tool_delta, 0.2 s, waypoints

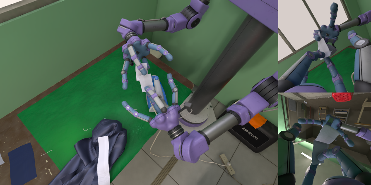R 57 492 403, 31 4 -95, 77 -60 22, 195, tips 0 -110 179, -16 0 152, 0 109 179, -17 0 180. L 70 546 351, -53 -14 83, 84 -25 49, 195, tips 0 110 179, 10 0 178, 0 -110 179, -9 0 178. Camera 810, 5 85 53, 100 -6 0

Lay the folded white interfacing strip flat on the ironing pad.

R494504490499499484500t500500500i499500499m500500500r502500499 L505501485499500506500t500500500i495500497m500500500r504500498
